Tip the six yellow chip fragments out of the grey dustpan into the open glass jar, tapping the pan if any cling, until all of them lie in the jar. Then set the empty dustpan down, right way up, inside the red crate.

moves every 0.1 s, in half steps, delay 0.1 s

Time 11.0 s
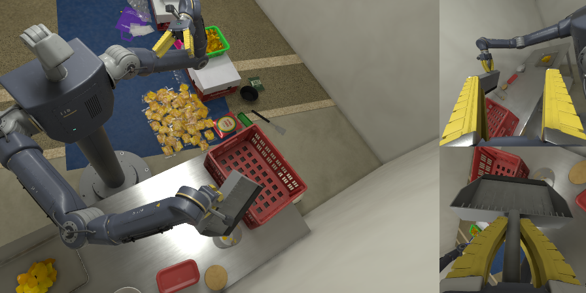C564 R534723303541587526448546428017e438718279 L491698431477507403413543523110e520778504

R479482514491526492500
R472492516488530493500
R469504519486534491500e478498480
R468516520486534491500e472486477
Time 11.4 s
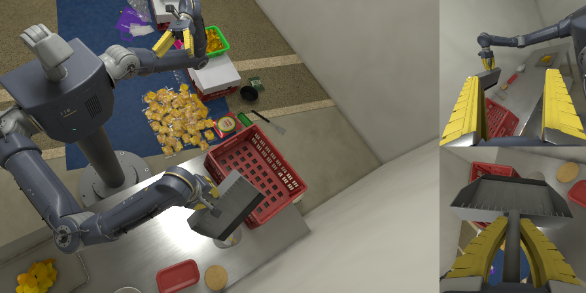C564 R529720306549587510436543436017e435718276 L491698431477507403413543523110e520778504

R468524520487534494500e471472479
R465534521487534494500e476464486
R464542522485534496500e479458491
R464550522485534496500e487454500
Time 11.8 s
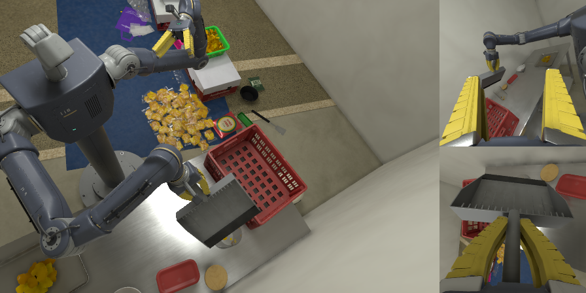C564 R522727311552584487423540450017e429714272 L491698431477507403413543523110e520778504

R462554521486534499500e495448509
R462558521484534500500e504444521
R462562521484534500500e513440531
R462566521486536501500e523442542
